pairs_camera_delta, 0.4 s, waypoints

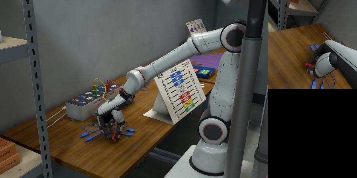R -100 204 1305, 6 94 34, -98 -1 22, 5, tips 21 41 177, 29 73 176, 9 62 106, -14 57 94, -30 56 85. Base. Camera 1560, 1 -93 -36

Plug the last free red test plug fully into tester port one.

position x=+3 y=+5 z=+2 rotation rx=-0.7 ry=+0.8 rz=-2.0 grip=-1 thumb thumb_x=+0 thumb_y=+3 thumb_z=-1 index index_x=+2 index_y=+2 index_z=+1 ring ring_x=+1 ring_y=+0 ring_z=+0 little little_x=+0 little_y=-1 little_z=-1 | base forward=+0 left=+0 turn_left=+0.0
